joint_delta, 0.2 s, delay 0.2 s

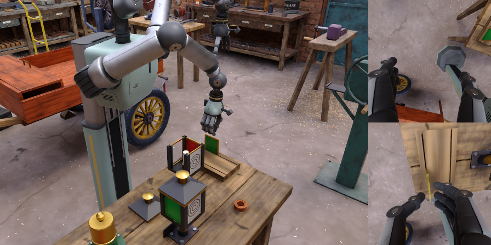R joints 124 -12 -125 96 -50 32 -56, 443 75 152, -3 -9 -100, -30 -95 10, 17, tips 0 -18 145, 23 17 147, 0 17 146, -23 17 147. L joints 16 142 -5 121 -73 50 -152, 330 453 395, 0 0 -100, 0 -100 0, 126, tips 0 76 145, 23 -74 147, 0 -74 147, -23 -74 147. Torso joints 723. Base. Camera 848 -1053 870, -38 78 -50, 90 43 -1

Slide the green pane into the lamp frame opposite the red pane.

R475506515492469483480501t500500500i500500500m500501501r500500500 B500500500
